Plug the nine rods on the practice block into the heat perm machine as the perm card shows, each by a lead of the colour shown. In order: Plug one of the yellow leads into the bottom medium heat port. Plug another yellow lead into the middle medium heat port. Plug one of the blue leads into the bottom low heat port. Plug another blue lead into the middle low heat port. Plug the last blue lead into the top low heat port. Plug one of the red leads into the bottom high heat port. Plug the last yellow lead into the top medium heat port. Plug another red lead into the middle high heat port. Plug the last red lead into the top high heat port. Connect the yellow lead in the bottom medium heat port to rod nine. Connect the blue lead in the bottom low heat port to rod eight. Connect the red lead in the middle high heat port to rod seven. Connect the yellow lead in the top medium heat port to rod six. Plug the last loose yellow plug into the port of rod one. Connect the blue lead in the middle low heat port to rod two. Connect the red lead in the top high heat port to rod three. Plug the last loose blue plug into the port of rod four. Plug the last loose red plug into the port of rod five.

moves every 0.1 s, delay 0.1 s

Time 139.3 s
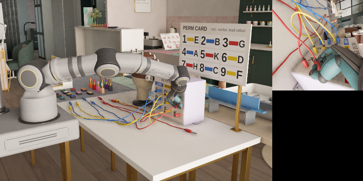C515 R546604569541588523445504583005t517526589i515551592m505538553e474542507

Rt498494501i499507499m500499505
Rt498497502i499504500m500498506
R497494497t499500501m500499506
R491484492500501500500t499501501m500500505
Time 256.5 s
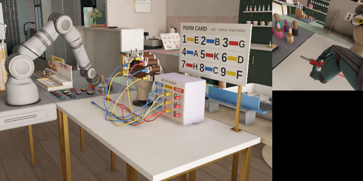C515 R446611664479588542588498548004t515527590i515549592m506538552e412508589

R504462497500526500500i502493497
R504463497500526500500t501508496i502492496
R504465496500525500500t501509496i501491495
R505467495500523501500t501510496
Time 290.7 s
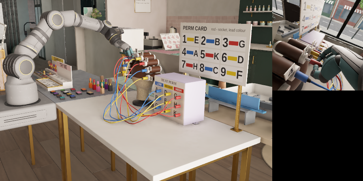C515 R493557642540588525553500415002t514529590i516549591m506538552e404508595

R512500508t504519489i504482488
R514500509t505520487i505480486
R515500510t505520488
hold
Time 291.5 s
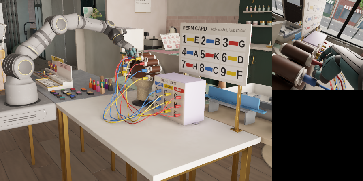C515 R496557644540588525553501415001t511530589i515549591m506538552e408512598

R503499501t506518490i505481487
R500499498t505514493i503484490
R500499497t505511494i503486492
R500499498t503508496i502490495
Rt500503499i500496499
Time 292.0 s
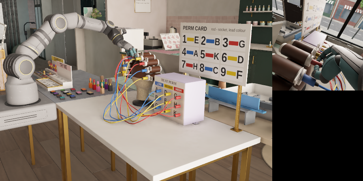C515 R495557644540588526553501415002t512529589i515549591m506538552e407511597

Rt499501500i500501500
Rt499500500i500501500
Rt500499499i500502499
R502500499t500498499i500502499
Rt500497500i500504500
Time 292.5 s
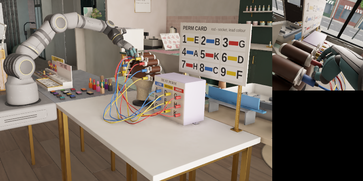C515 R496557644540588526553500415006t511526589i515552591m506538552e407510597

R501500499t499497500i499503500
Rt500497500
R496495498
R489486494t499498500
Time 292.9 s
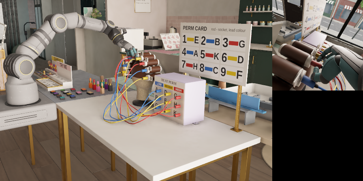C515 R496557644540588526553501415009t511524589i515554592m506538552e407510596

R478479486t500491501i499507500m500499504
R466477477t501488502i499512500m500498506
R457480470t501487503i498515501m500499507
R450483466t501492502i499510501m500500505
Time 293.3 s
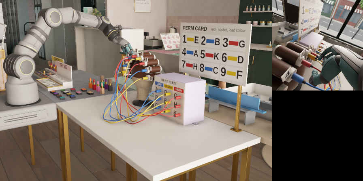C515 R486550638540588526554500416026t512512591i513565592m506536558e399501589

R448487464t501496501m499500504
R448488464
R454490468
R462492474m500500501
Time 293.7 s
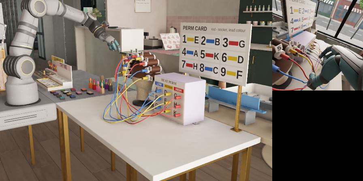C515 R472546628540588526554501416032t513509592i513570593m505536562e389493578

R474495482
hold
hold
hold
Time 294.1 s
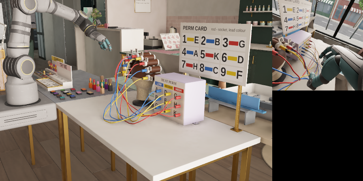C515 R463545622540588526554501416032t513509592i513570593m505536562e383489569

hold
hold
hold
hold
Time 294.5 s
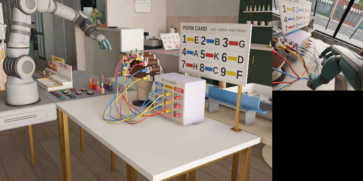C515 R463545622540588526554500416032t513509592i513570593m505536562e383489569

hold
hold
hold
hold
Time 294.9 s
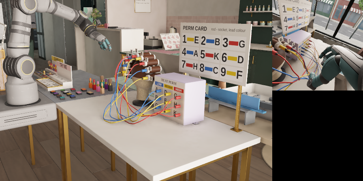C515 R463545622540588526554500416032t513509592i513570593m505536562e383489569

done
